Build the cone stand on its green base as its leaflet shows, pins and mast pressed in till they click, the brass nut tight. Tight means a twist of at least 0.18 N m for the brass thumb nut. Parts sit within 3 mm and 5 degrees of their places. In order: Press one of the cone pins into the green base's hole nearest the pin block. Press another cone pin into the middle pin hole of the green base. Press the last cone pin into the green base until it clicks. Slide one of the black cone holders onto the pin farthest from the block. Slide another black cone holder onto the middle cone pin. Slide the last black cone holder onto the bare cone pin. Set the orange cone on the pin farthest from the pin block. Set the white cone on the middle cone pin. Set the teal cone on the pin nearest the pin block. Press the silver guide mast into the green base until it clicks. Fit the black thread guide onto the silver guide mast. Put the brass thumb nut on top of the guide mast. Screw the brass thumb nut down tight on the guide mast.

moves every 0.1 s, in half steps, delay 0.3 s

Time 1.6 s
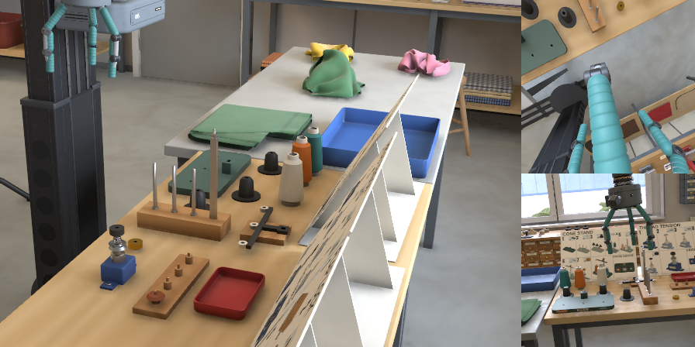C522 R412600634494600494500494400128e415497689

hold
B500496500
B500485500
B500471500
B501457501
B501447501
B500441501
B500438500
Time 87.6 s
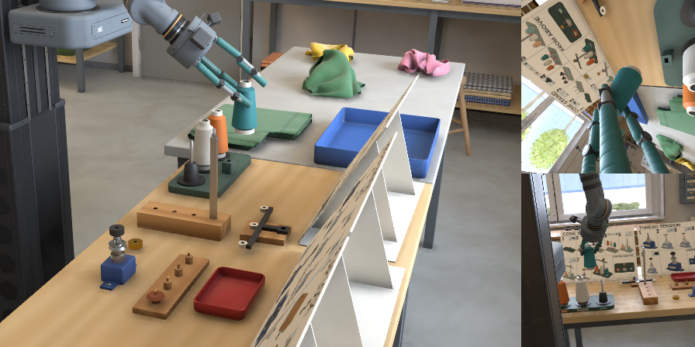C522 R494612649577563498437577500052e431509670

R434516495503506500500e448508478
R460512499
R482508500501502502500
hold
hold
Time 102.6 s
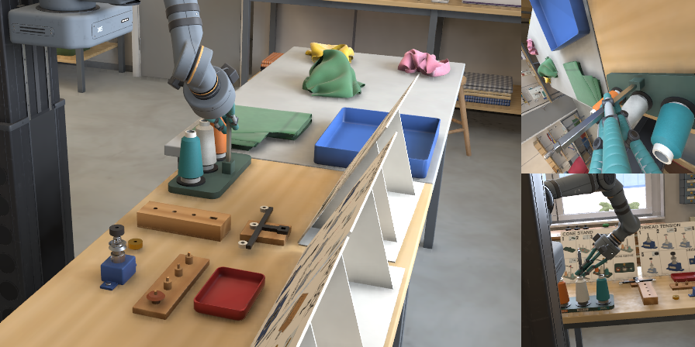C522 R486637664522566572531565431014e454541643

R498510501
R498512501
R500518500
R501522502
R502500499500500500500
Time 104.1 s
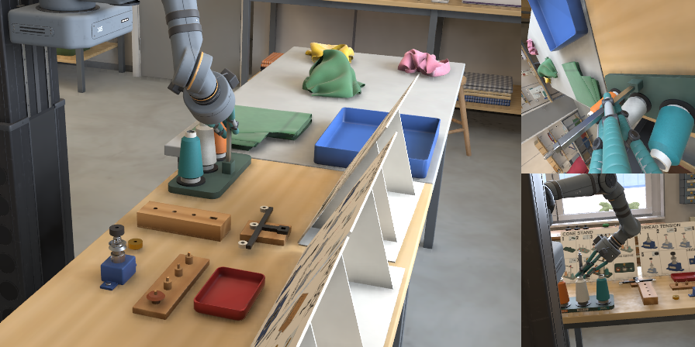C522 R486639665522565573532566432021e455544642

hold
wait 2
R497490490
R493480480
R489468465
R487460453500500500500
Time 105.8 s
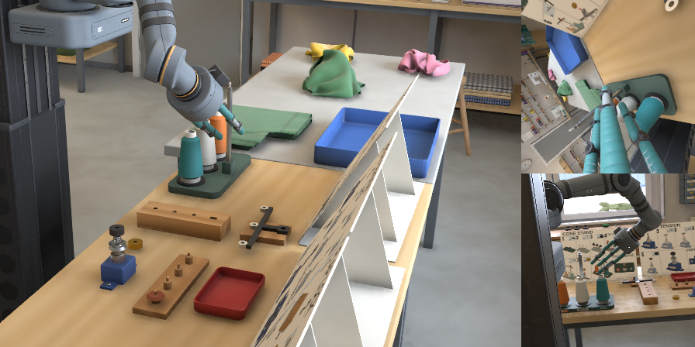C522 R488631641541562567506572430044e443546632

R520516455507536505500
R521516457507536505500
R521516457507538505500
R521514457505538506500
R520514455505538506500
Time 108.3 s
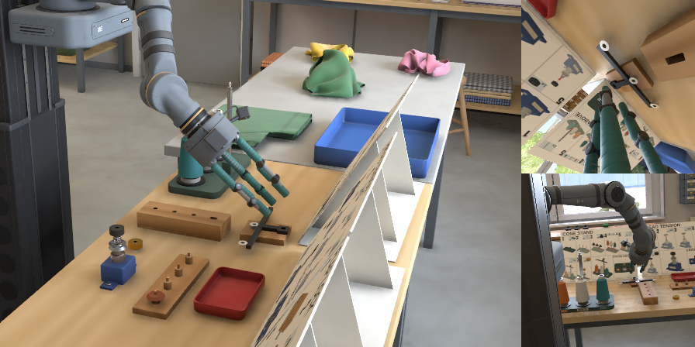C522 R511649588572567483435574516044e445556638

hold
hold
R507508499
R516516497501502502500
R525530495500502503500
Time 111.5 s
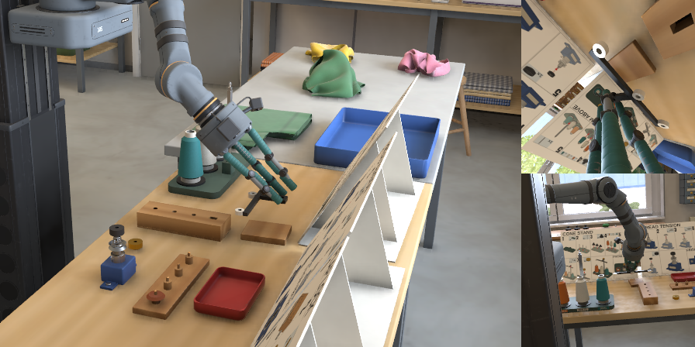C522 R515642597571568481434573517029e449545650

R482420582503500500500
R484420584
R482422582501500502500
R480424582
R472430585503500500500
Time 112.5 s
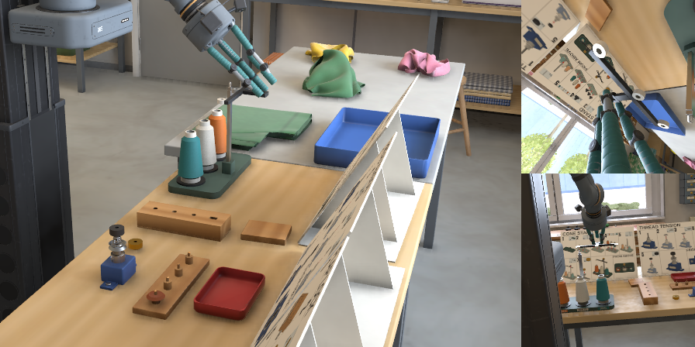C522 R503602642571568479435574519029e437503693

R451496557
R468500534
R486502514501500502500
R497502505
hold
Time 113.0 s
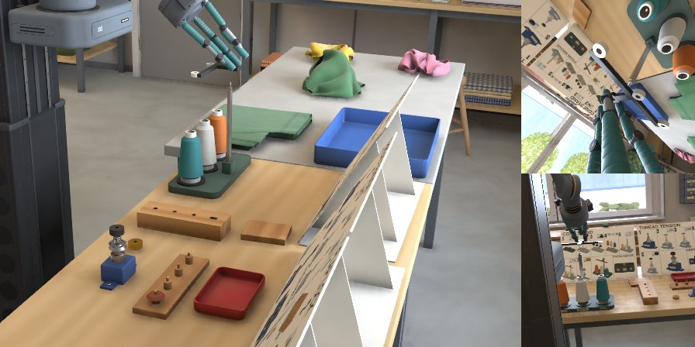C522 R489597661570568478436574520029e428496706

R500500500
hold
hold
hold
R498504501500498497500
R498508501499498493500
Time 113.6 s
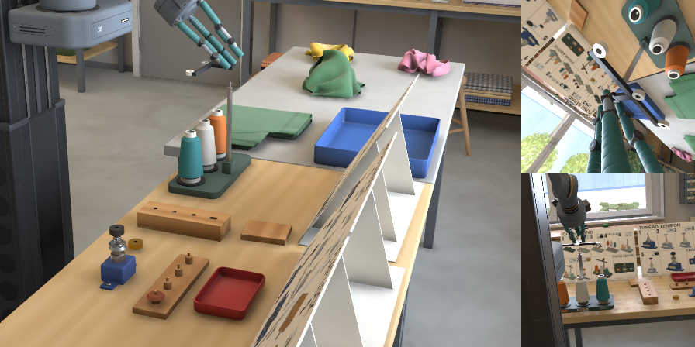C522 R488597662570568478435573521029e427496706

R498514501498498488500
R497520503498496486500
R497526503
R498530501499500496500
R500528500
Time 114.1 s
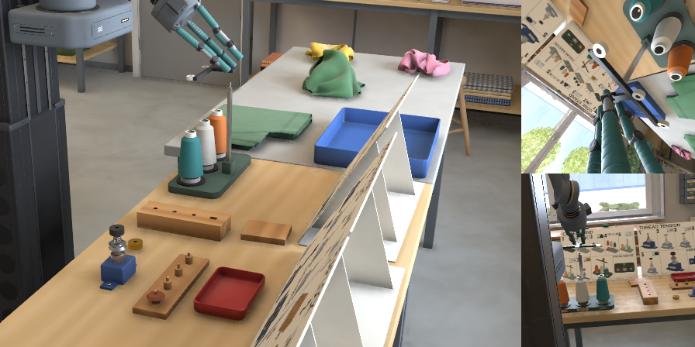C522 R487599662574563479439577519029e426498703

R500522500500500500500
R500512500
hold
hold
R498500501
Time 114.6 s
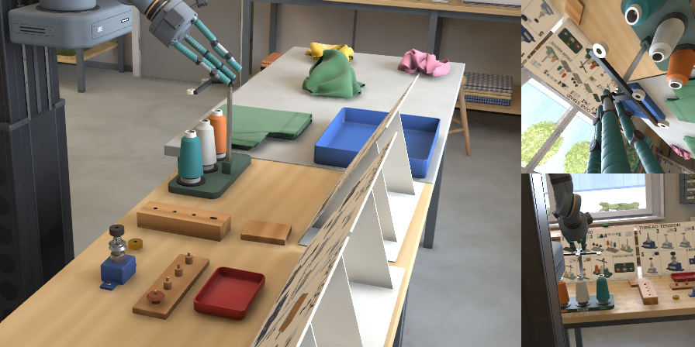C522 R487606663577561480442579518029e426505697

hold
R499502498
R500506500
R500508500
R500510500
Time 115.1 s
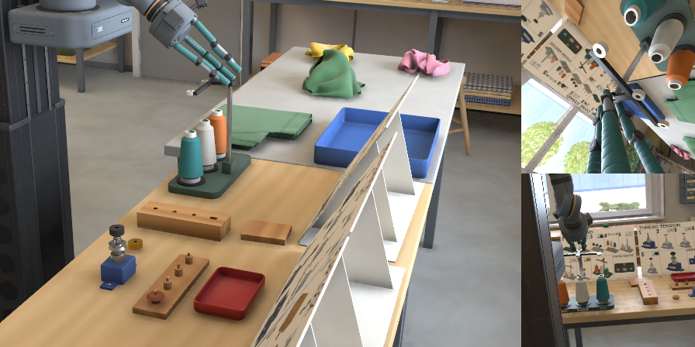C522 R487606663577561480442579518029e426506696

R500510500
R500512500
R500512500
R500510500e506504485
R500512500
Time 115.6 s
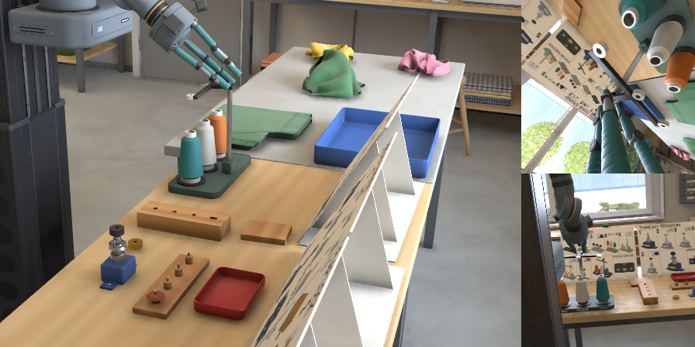C522 R487609662577561480442579518029e426508694

R500500500e498498507
hold
hold
hold
hold
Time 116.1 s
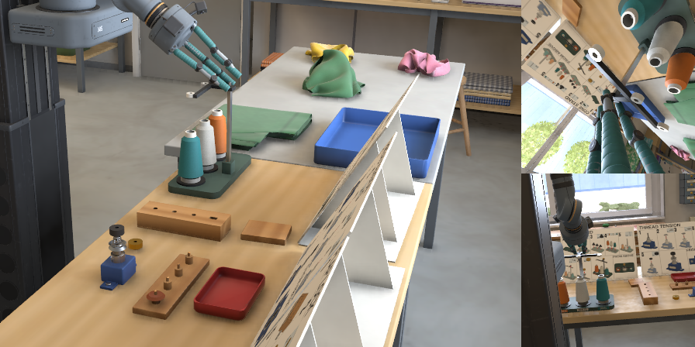C522 R487609662577561480442579518029e426508694

hold
R500500500500500500516
hold
hold
hold
hold
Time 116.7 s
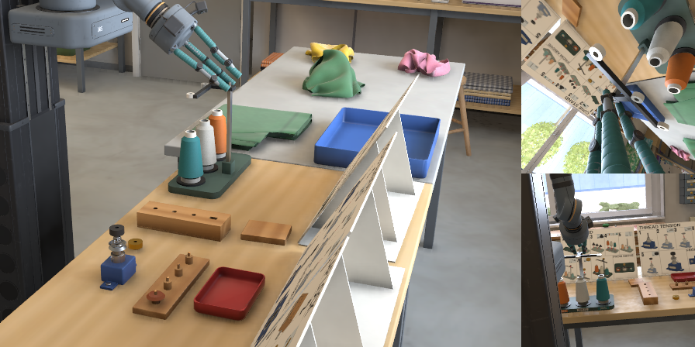C522 R487609662577561480442579518034e426508694

hold
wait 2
R491488502
R481474503
R471458496500496503500
R468452483498492507500
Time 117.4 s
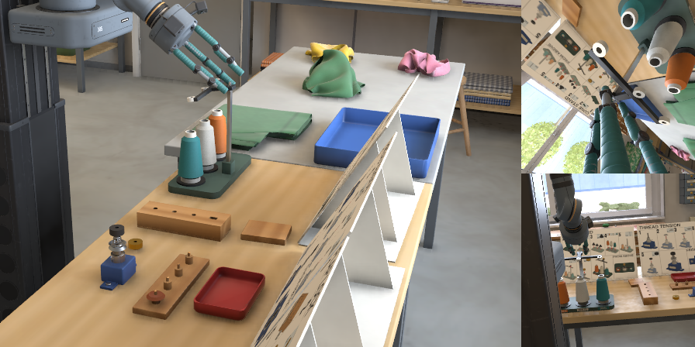C522 R487608663577561480442579518045e426507695

R478468448495484512500
R492490415491474518500
R497508399492470522500
R491516398491470523500
R485524406491470523500
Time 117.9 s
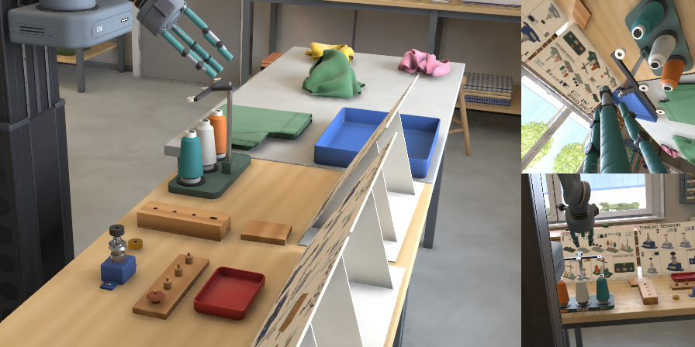C522 R480600656574565484435576510045e422500697

R478530411489468522500
R477540415489470522500
R472548416488470523500
R466556422488470523500
R461562425488470523500
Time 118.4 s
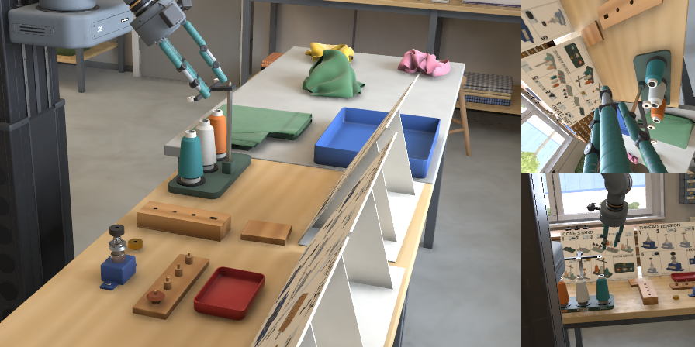C522 R476606630561579498421560484045e428505676

R460564427488472523500
R460566424488472523500
R461564425488470523500
R460564424488470523500
R461564425488470523500
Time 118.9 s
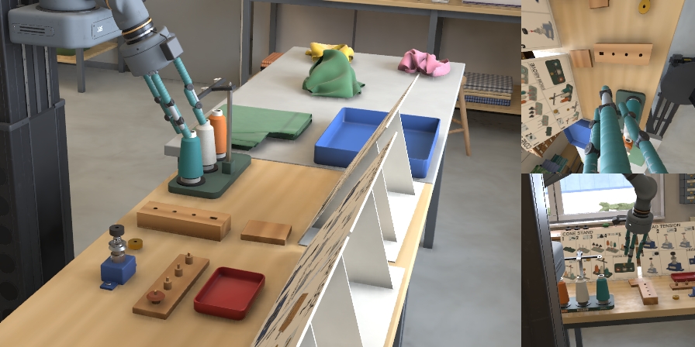C522 R465623607539592506419537454045e431521650

R460566427488470523500
R461564425488470523500
R461562425487472521500
R463560427488472520500
R466556434490474519500
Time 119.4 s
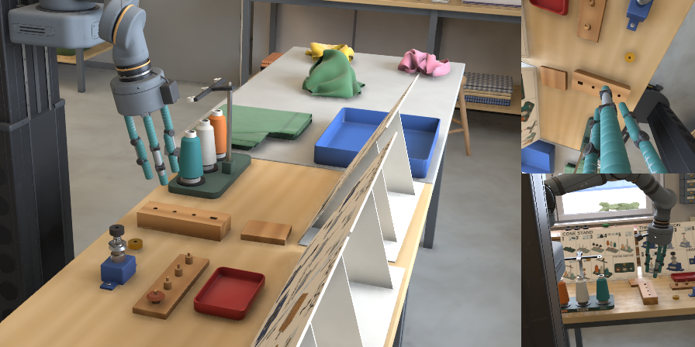C522 R455639589519598506429518432045e433534636

R476542452492480515500
R486526470494488508500
R494510487495494504500
hold
R503500500
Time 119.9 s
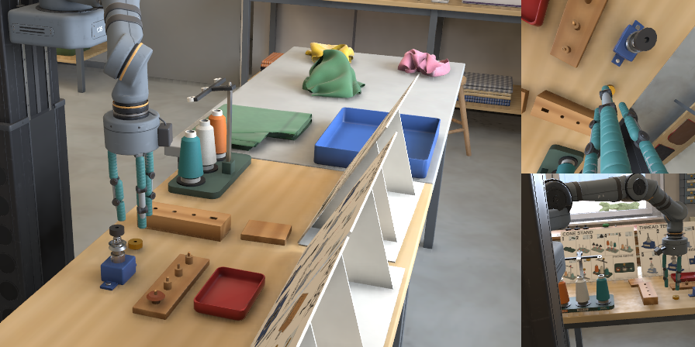C522 R446653572501600501445501416045e432553623

hold
hold
hold
R500510500
R500524497
R500542497
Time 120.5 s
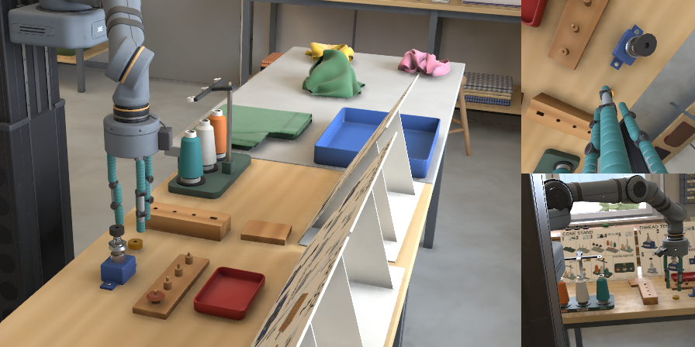C522 R446654572500600500446500416045e433553623

R499548498
R500540500
R500526500500502500500
hold
hold
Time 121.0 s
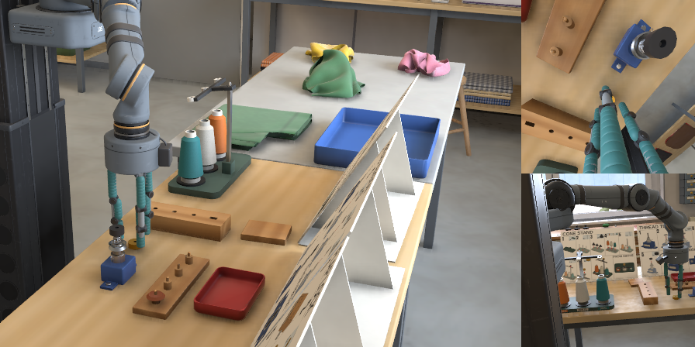C522 R446663572500600500446500416045e432562622

R502500499
R501502502500498500460
R500500500500500500460
R500500500500500500460
R500500500500500500460
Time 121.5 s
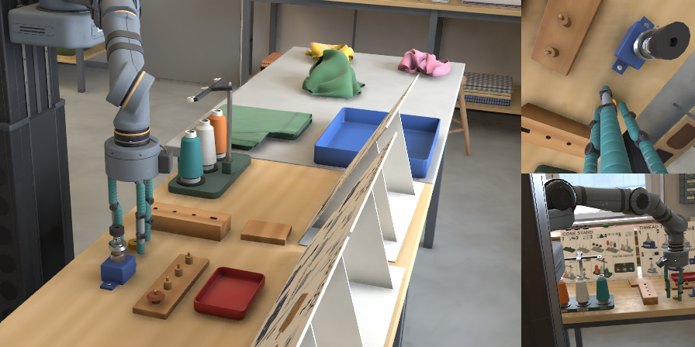C522 R446665572500600500445500416045e432563622

hold
hold
hold
hold
hold
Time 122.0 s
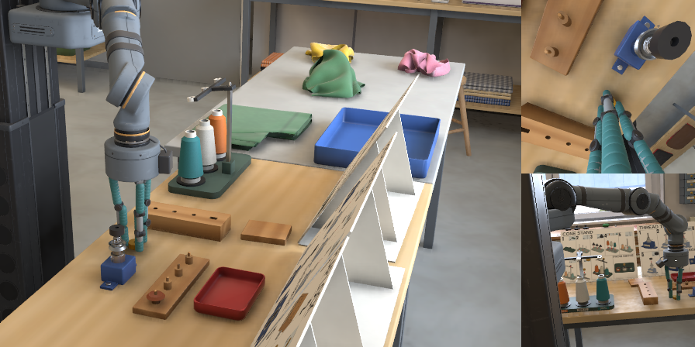C522 R446665572500600500445500416026e432563622

hold
R500486500e503496503
R501472502
R502458509500496500500
R505450519500490500500
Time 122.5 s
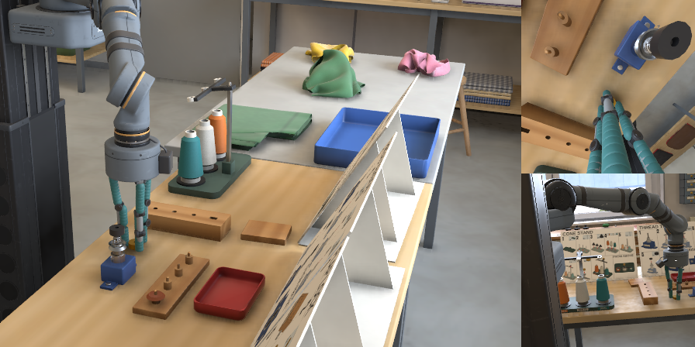C522 R446664572500600500445500416025e432563622

R511442538500480500500
R514436558501472502500
R519432573501466502500
R520432577501464502500
R521434576503464503500
